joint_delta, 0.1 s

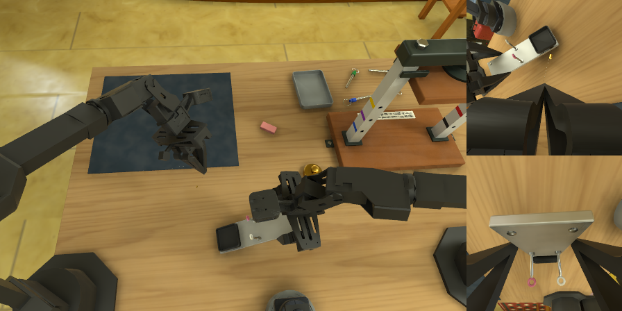R joints 74 20 91 8 53 -26, 178 15 854, -3 32 -95, -100 -10 -1, 60. L joints 34 8 103 39 79 -13, 292 165 911, -41 -47 -78, 44 65 -62, 0. Camera 19 139 1472, 47 -6 -88, -7 -100 3

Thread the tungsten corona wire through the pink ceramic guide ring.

R507533414465601516495 L505519474568521418500
